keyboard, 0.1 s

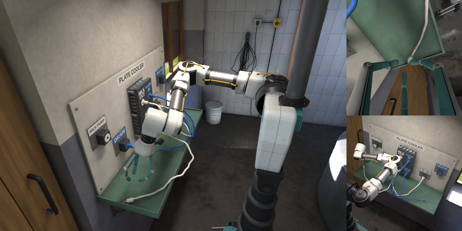R -190 662 636, -36 93 -2, 21 6 -98, 36, tips 0 -24 200, 21 12 200, -21 12 199. Base. Camera 782, -2 50 86, 100 4 0

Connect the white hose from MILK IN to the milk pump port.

> a2 f14 s6 k1
